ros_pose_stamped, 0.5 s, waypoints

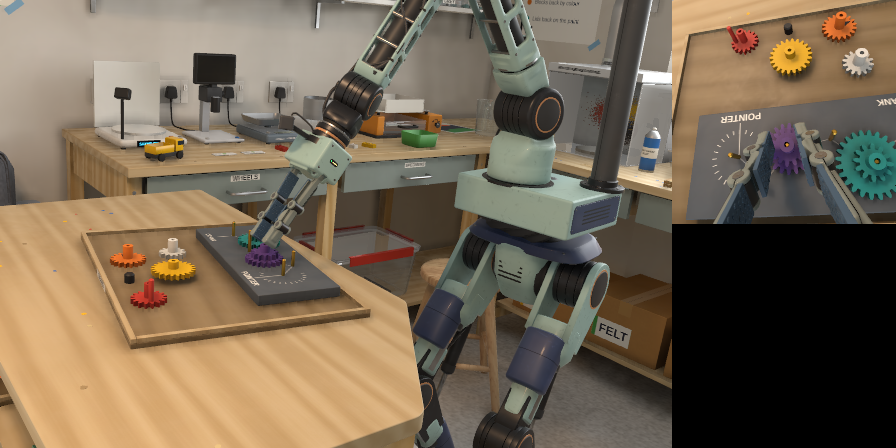R 613 -112 82, 58 -9 -81, -15 -99 1, 27. Camera 1342 764 441, -68 -67 -28, -72 69 8
pose: {position: {x: 0.6128, y: -0.1117, z: 0.0818}, orientation: {x: 0.949, y: -0.071, z: 0.306, w: 0.026}}
gripper: {position: 0.0269}

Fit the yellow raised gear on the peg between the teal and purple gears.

pose: {position: {x: 0.6957, y: -0.1484, z: 0.1031}, orientation: {x: 0.945, y: -0.096, z: 0.310, w: 0.036}}
gripper: {position: 0.0319}
